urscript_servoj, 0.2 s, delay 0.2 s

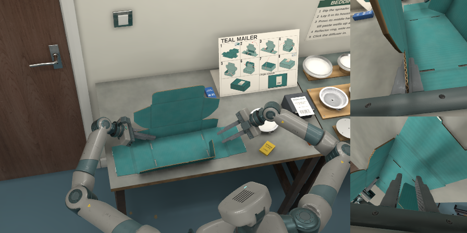R joints 74 52 -67 105 -74 62 -78, 620 -140 58, 12 71 -69, -78 -36 -51, 32. L joints 67 42 -60 74 123 -73 -68, 707 168 21, 1 -85 -52, -100 -1 0, 3. Torso joints 523. Base. Camera -414 402 1623, 60 -18 -78, -23 -97 5
servoj([1.2917, 0.9043, -1.1662, 1.8395, -1.2856, 1.0897, -1.3552]) # right
rq_move(191) # right
servoj([1.1660, 0.7340, -1.0407, 1.2879, 2.1437, -1.2679, -1.1919]) # left
rq_move(250) # left
set_torso([0.523])
set_base([0.000, 0.000, 0.0000])

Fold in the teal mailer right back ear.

servoj([1.2681, 0.8197, -1.0830, 1.5673, -1.2726, 1.1986, -2.1861]) # right
rq_move(229) # right
servoj([1.1670, 0.7334, -1.0406, 1.2865, 2.1420, -1.2715, -1.1995]) # left
rq_move(255) # left
